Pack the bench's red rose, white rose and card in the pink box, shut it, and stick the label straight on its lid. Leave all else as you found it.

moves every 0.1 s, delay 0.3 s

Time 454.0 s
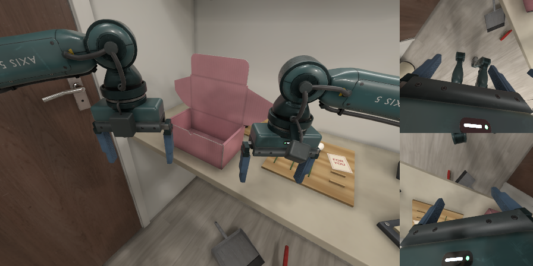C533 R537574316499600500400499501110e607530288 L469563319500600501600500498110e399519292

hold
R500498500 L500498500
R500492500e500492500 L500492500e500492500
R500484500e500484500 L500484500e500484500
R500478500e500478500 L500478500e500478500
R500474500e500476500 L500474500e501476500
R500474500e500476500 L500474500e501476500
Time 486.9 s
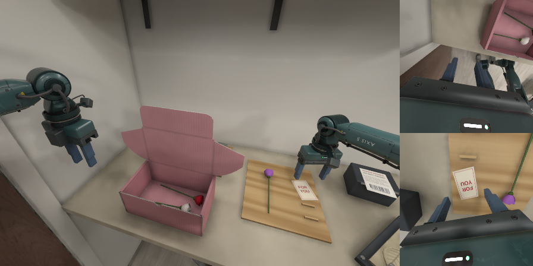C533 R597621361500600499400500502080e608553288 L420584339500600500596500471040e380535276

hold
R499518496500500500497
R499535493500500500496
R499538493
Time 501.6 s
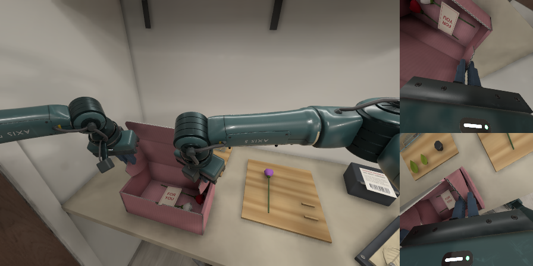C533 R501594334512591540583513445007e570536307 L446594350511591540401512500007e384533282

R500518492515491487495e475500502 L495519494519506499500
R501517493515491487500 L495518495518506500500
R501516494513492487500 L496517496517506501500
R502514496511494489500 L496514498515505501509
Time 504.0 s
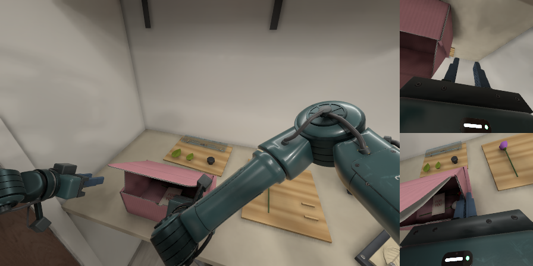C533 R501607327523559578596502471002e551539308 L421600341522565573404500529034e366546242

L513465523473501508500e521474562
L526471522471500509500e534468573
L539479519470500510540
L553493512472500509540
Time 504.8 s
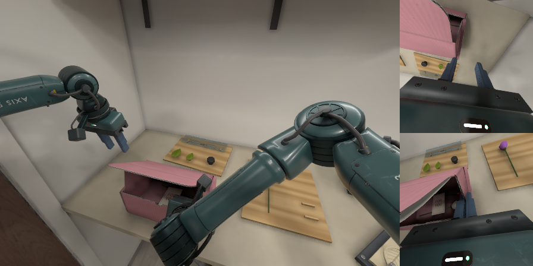C533 R501607327523559578596501471002e551539308 L441583354505598517404500529047e387531284

L553525489
L540524487e521505511
R500500500499500500514 L523520488
L510511492
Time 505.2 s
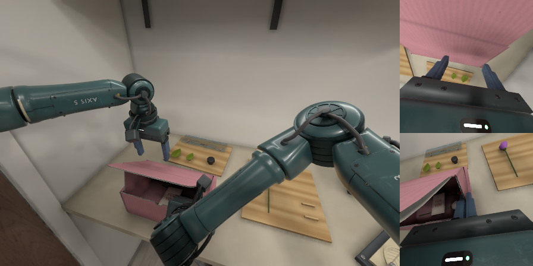C533 R501607327523558578596501471002e551539308 L467590353502600508404499529083e406531300

R500500501 L504505496
L501503498
R500500500500501500518
R498493491
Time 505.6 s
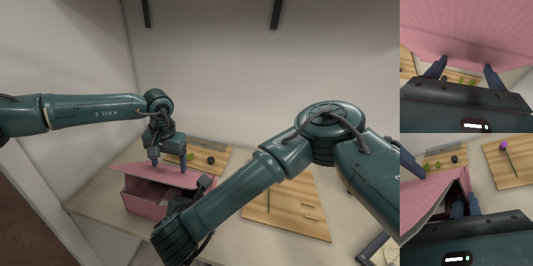C533 R501607327523559577596501471015e551539308 L476597349502600509404499529085e412533303

R494485479500500500500e489489498
R493483477e483480496
R495487483e485483496
R509493486501500499500
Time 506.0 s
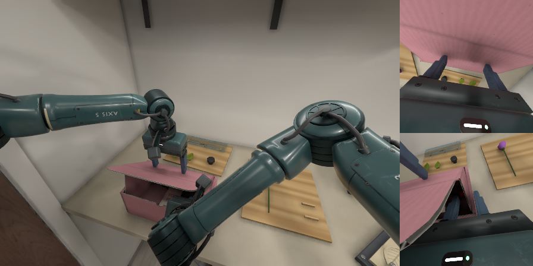C533 R501605325524559577595501470034e550539308 L476597348502600509404500529085e412533303

R526499485
R539500485498500500500 L499504498
R544499485493499501466 L498508496
R533497482488490495500 L497512494
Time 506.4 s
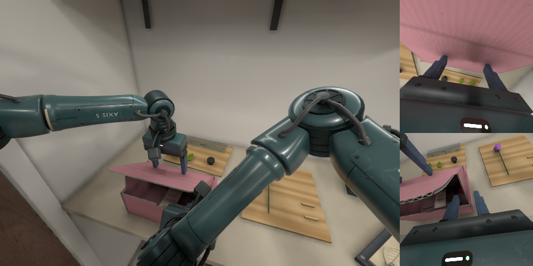C533 R501601318524558578596501471034e546533306 L476597348502600509404500529085e413533303

R515495476485478485500 L497514493
R499494474483469478500e504472493 L497515493
R491494476482465475500 L497516494
R484496482482463475500 L497516495
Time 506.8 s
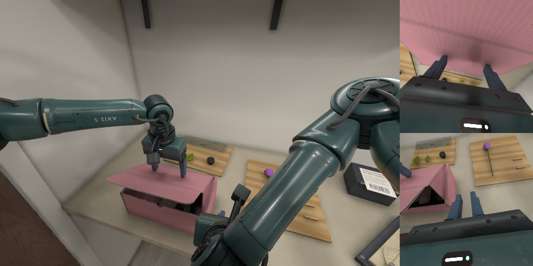C533 R517600310519566573598493481016e561529307 L475600347502600508404500529084e411534303

R477499488482463476500 L498516496
R468502497484463477500 L498516497
R459505504487462480500 L498514498
R453509510491462486500e481500500 L498510499
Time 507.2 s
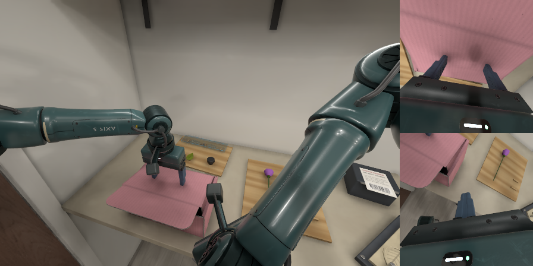C533 R513598300510578562584460536000e562518304 L475606344502600509404500529084e410537303

R452512514493464492500e485505501 L499505499
R455516518497473499500e489512504
R460519521501485507500
R469520518502493508500
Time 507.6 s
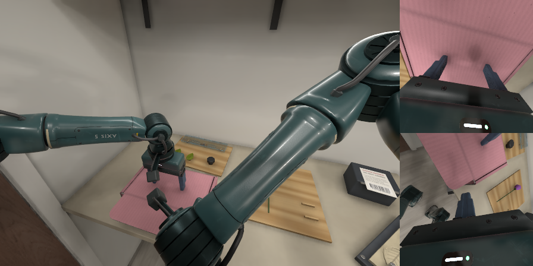C533 R495601302501586551540453579000e555516303 L475610344503600509404500529085e410539303

R479520513
R488520506499499502500
R494522500496500502500
R497523497493500503500
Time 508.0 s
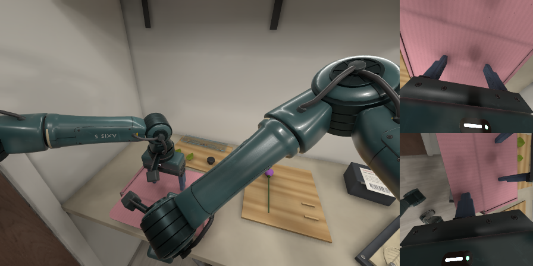C533 R480608309485586549526455586000e550522305 L475610344502600509404500529085e410539303

R499524496491500503500
R499512492488500504500e510507502
R497498484484500505500e514500501
R494488479483501505500
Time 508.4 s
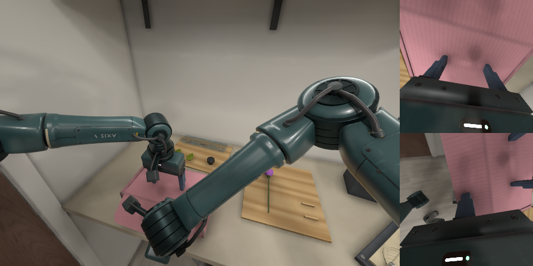C533 R477615310483587546526459587000e548529306 L475610344502600508404500529084e410539303

R493485475483501505500 L499503501500500500515
R494486480484500505500 L501489506
R497488491486500505500 L503471514
R499492498490500504500 L504469515
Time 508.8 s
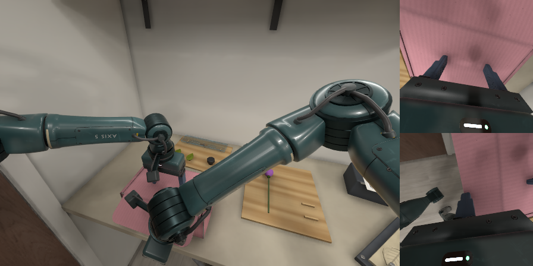C533 R475614303477594525529482594000e553530307 L475610344502600508404500529085e410539303

L502485506
R500499500 L500497501
hold
hold
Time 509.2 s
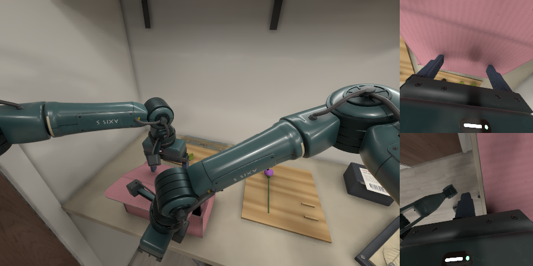C533 R474610299471595509529500596000e559532307 L476601348502600508404500529099e412536303

R500495501500501499500 L508500511
R499488502500502499500 L518500526500501500500
R500484504 L526504540500502500500
R501483506 L528511547
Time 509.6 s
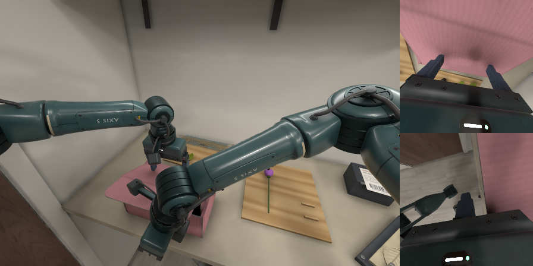C533 R474610299471595508529500596000e560532307 L476601348502600508404500529099e412535303

R502483507 L521520534
R502485506 L509528513
R502490506 L500526499
R502495507 L497518494
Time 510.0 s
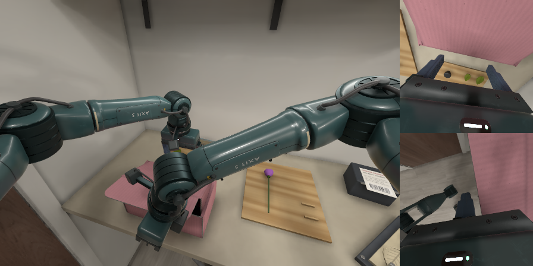C533 R474603301472596509531500595000e561529306 L486604365503600507405500531099e428539308

R503499508 L498509494
R503502509
R504506512 L499502497
R505508515
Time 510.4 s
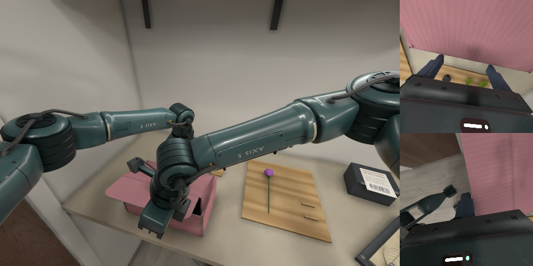C533 R475599303472596509531500595000e563527306 L487613365503600508405500531099e432545309

R506511519503500499500 L499503497
R507513521506500498500
R508514522509501497500
R508514523511501497500
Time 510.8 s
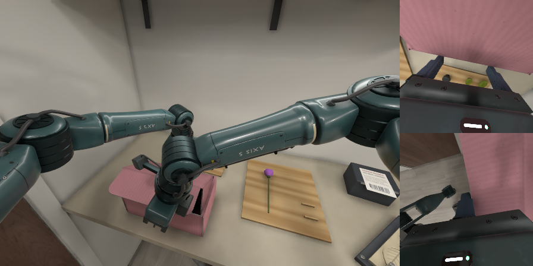C533 R476600307472596508530500595000e564528306 L487613365503600509405500530099e431545309

R508513523512500496500e494497500 L499504498
R508512522511500496500e494497500
R507509520510500496500e495498500 L499504498
R506505517509500497500e494496499
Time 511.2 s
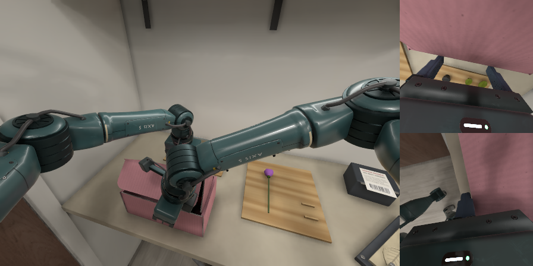C533 R479606316476595522530486594000e564529306 L487613365503600509405500530099e431545309

R504501512506500498500e497496499
L499502498
R498496491500501500500
R492491475498501501500
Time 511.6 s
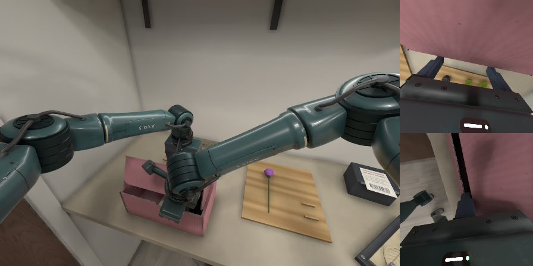C533 R481609323480592534529472592000e561527306 L487614365503600509405501530099e431545309

R488484464497500501500
R487478462 L500501499
R489471468501500499500
R492464479505500498500
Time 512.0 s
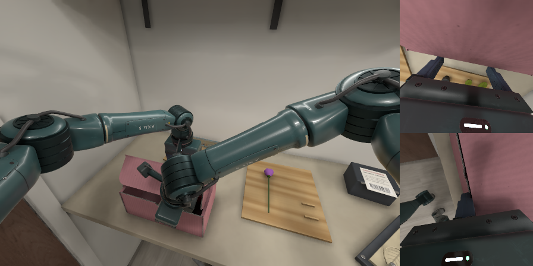C533 R479606317480592533530473592000e560526306 L486614364503600508405500530099e431545309

R499460498508500498500e496470489
R505459515509500497500
R506472518507500498500
R503487509
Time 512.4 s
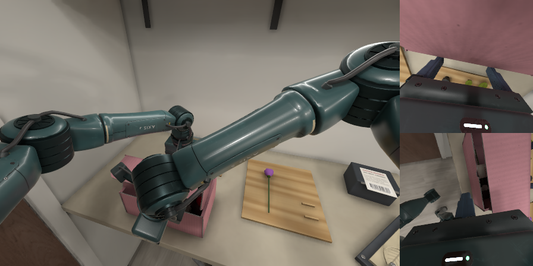C533 R476592306481591537529469591000e555518304 L486614364503600508405500531099e431545309

R500498502
hold
hold
hold
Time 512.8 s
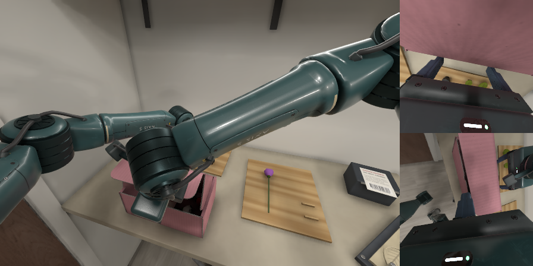C533 R477583311483588544528461588000e557510300 L486614364503600508405500531099e431545309

R507499520502500499500
R514499537504499498500
R512505531503499499500
R505512513503500499500
R501520503505500498500
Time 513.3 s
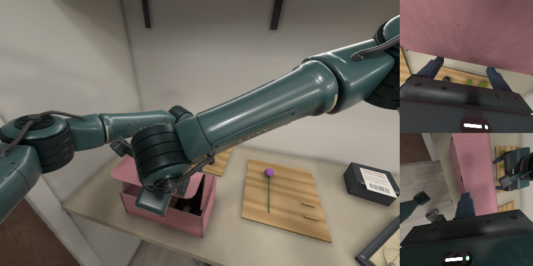C533 R478583314484588545528460587000e558511301 L487614364503600508405500531099e432545309

R500525501508500497500
R501526502510500497500
R501523503511500496500e479506502
R502519505510500496500e481505501
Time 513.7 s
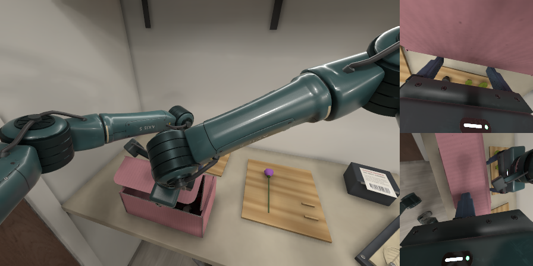C533 R481587322485585550526455585000e560513302 L487614364503600508405500531100e431545309

R503517507509500497500e484506501
R504512509509500498500
R504507510507500498500
R503505508504501498500
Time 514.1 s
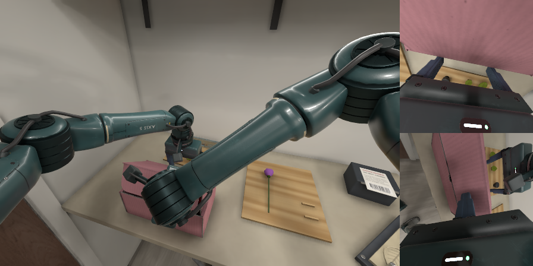C533 R481596323489578562524441577000e552516303 L487614364503600508405500530100e431545309

R502506506
R501509502
R501511500
R500511499
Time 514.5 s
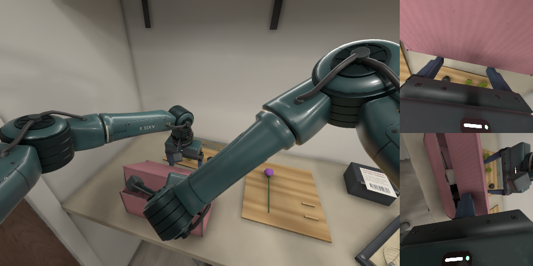C533 R482600326490571569522433571000e548518303 L487614364503600509405500530099e431545309

R500511498
R500511497
R499510496
R498505491
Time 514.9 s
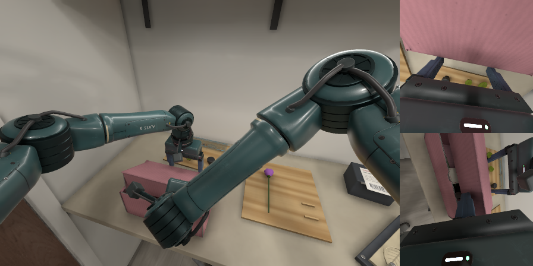C533 R482604325491571570522433571000e546521304 L487614364503600509405500530099e431545309

R496499485 L500498499500501500460
R494494480 L500483500500501500460
R493491478 L501470503500500500460
R495493485 L501476503500500500460
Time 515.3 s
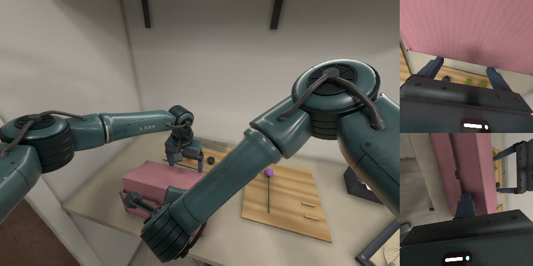C533 R481607321491571570522433571000e544524304 L487614364503600508405500530099e431545309

R498498494 L500491501500500500460
R499500500 L500499500500500500460
L500500500500500500460
L500500500500500500460
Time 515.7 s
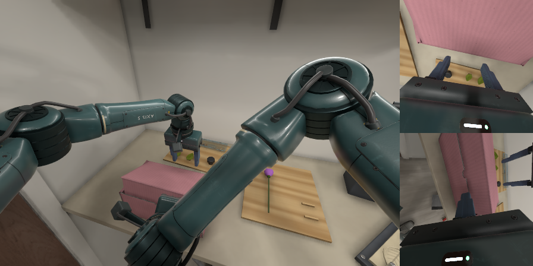C533 R479605314491571570522433571000e540523303 L487605365503600509405500531066e431541309

L500500500500500500460
L500501500500500500465
hold
hold
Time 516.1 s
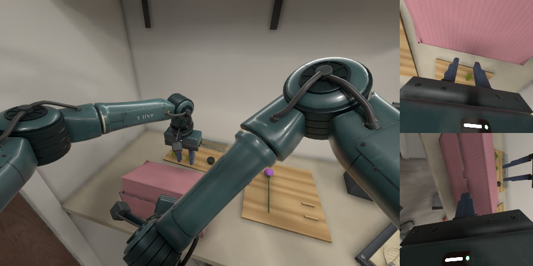C533 R479605314491571570522433571000e540523303 L487605365503600509405500531030e431541309

hold
R522499492500500500534e511493500
R544500487e527490502
R556502493500501499500e536490502
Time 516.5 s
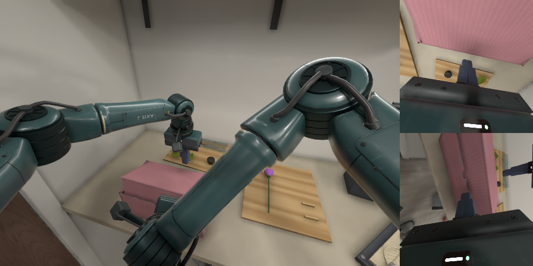C533 R479605314491571570522433571000e540523303 L487605365503600509405500531000e431541309

R556505504501502498500e538492501 L498497498
R556506510501503497500e540493499 L484482485
R557505513501503497500e544493496 L471467470500499500500e456474488
R555504514501502497500e545493493 L471469459
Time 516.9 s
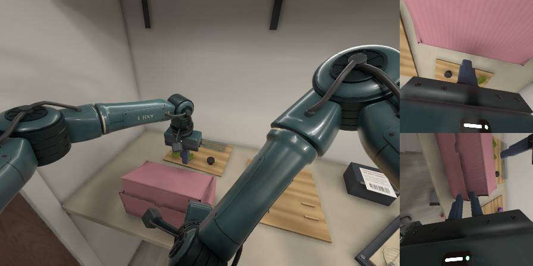C533 R494605311492571570522433571018e549520304 L487606365503600509405500531000e431541309

R555504515501502497500e552500490 L479483453
R556505516501503497500e566512487 L483500450
R556504516501503497500e576522479 L485511451
R556503515501503497500e576524469 L489519464
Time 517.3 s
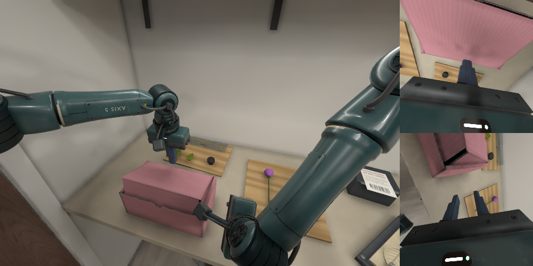C533 R521607318497570572521430568034e568517302 L477595352503600510405500530000e417533305

R555503515501502497500e570524459 L494522481
R556503515501502497500e566525450 L497522491
R556502515501503497500e559527444 L498521494
R556500514501503498500e549526440 L499519495
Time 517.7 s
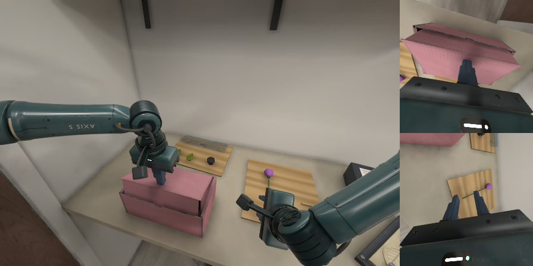C533 R544609325503569573521429567034e598524293 L472600335503599510405500530000e404532299

R556500513502502498500e538527439 L499518496
R557500512502502497500e530524441 L500516498
R558500511501503497500e522523446 L500515499
R558499509501503497500e514517452 L500510500
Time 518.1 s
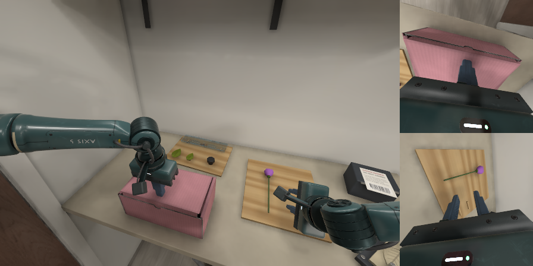C533 R565609331508568573521427565034e623534270 L471607333503600509405500530000e402536298

R558500507501502497500e508512457
R559500507502502497500
R558500505501502497500 L500505500499500500500
R557500502501503497500
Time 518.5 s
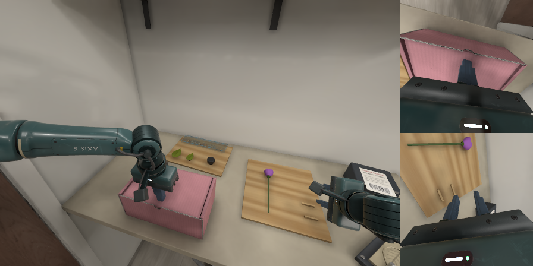C533 R593609336514566574520425563034e633543248 L471612332503600509405500530000e403538299

R558500500501503497500
R558501497501502497500
R557502494501502497500
R556504491501502498500
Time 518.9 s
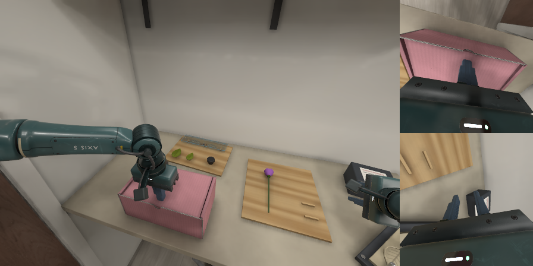C533 R618609338519563575519423561034e635546233 L471611332503600508405500530000e403538299

R551506490
R532504494
hold
R500500500
